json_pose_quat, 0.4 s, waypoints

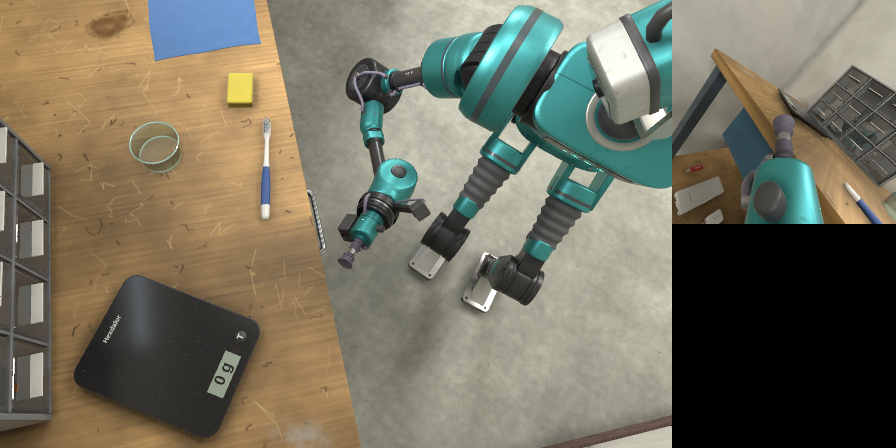R 464 -227 128, 98 6 20, -13 -57 81, 40. Camera 676 -145 846, -33 -17 -93, -54 84 4
{"arm": {"position": [0.464, -0.227, 0.128], "rotation": [0.343, 0.548, 0.313, 0.695], "gripper": 0.040}}

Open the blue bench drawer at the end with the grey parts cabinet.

{"arm": {"position": [0.462, -0.235, 0.078], "rotation": [0.409, 0.643, 0.139, 0.633]}}
